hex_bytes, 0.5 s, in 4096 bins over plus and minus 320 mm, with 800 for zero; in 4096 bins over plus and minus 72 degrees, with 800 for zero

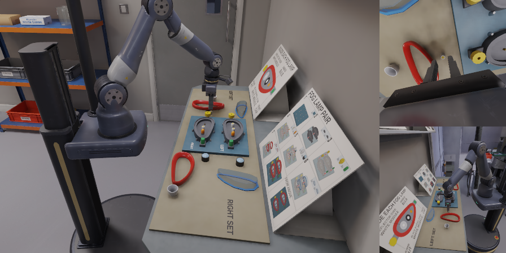R 100 569 1129, 0 100 0, -14 0 -99, 28. Base. Camera 625, 0 52 85, 100 1 0

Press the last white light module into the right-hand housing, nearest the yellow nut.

809804881800800800BF1800800800
